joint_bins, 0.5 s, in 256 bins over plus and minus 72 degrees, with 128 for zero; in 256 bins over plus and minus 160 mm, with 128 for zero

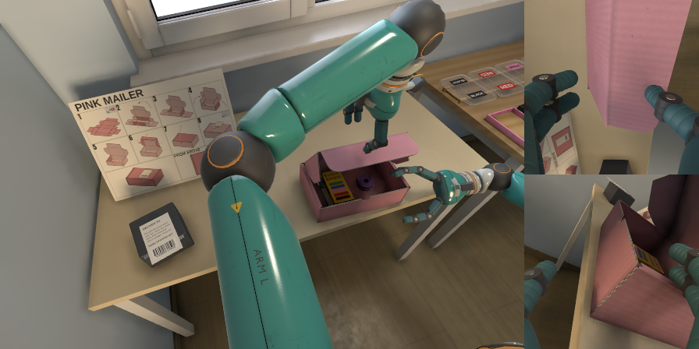R joints 48 49 -27 78 139 -66 -44, 515 -124 53, 3 99 -11, 80 4 60, 106, tips 0 -61 145, 12 60 147, -12 63 146. L joints 119 38 -62 82 82 -101 72, 577 10 254, 22 1 -98, -97 -6 -22, 62, tips 0 40 145, 12 -39 146, -12 -39 146. Torso joints 380. Base. Camera 190 255 657, 62 -4 -78, -16 -98 -8

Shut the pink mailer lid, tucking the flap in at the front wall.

128 127 128 126 128 127 127 209 128 128 128 128 128 128 128 127 128 119 129 124 139 124 136 137 125 128 128 128 128 128 128 128 128 128 129 128 128 128
